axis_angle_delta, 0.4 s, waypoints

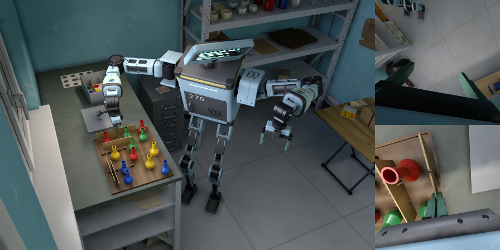R 401 -449 57, 1 0 -100, -69 -72 0, 2. L 378 456 262, 0 0 -100, 0 100 0, 110. Base. Camera 1674 485 1376, -72 -27 -64, -38 93 3

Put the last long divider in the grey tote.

right position: -1.6 -1.4 6.5; rotation: 0.00 -0.02 -1.00 3.3; gripper: 0.0
left position: 0.0 0.0 0.0
base: 0.0 0.0 0.0
